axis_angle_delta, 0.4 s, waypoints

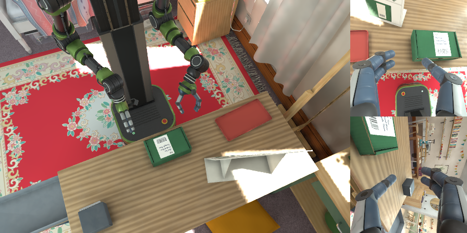R 449 -147 1037, 94 0 -35, 35 0 94, 50, tips 0 -34 145, 12 33 147, -12 33 147. L 462 160 1037, 64 -16 -75, -14 -99 9, 55, tips 0 36 146, 12 -35 147, -12 -36 147. Base. Camera 961 -149 2198, -38 18 -91, 40 92 1

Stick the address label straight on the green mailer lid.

done
